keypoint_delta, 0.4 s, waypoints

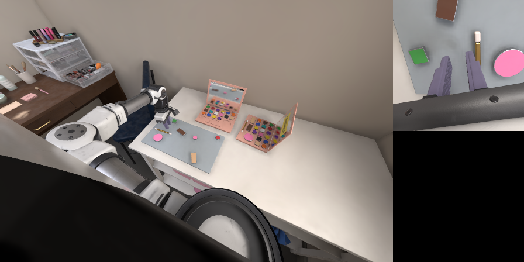R -166 575 504, 5 100 0, -25 1 -97, 22. Base. Camera 622, 0 78 62, 100 0 0

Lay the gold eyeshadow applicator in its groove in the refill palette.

R459505486493500500483499504 B500500500
